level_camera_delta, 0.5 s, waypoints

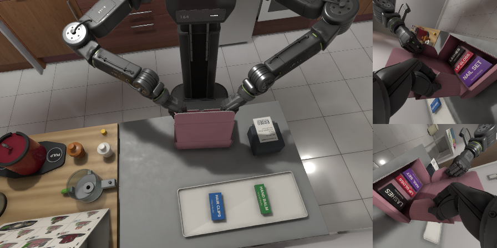R -69 792 436, 0 92 -39, 100 0 -1, 0, tips 14 33 103, 17 43 105, 2 41 103, -11 39 103, -23 40 92. L 123 792 438, 1 92 -38, 100 0 4, 0, tips 13 -33 103, 18 -43 105, 5 -41 103, -10 -39 102, -22 -41 91. Base. Camera 982, -4 88 47, 100 5 0

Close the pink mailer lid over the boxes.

R503521532463509497500t504533479i498475486m502494496r502494497l500500500 L496520532463491501500t504467480i498522487m499505496r500500500l498500500 B500500500
